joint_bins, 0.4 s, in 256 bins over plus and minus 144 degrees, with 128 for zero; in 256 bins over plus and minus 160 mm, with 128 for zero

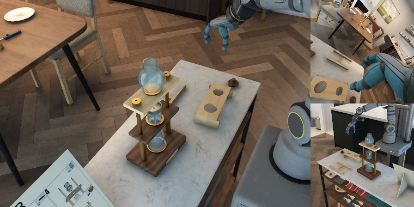R joints 48 -4 7 115 27 37 -42, 407 -223 307, 1 1 -100, 96 -27 0, 56, tips 12 5 105, 18 74 105, 4 74 106. Torso joints 574. Base. Camera 117 589 843, 41 -60 -69, -85 -52 -5

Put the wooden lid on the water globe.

137 146 129 122 142 127 100 180 128 128 128 128 128 128 128 128 128 129 128 128 128
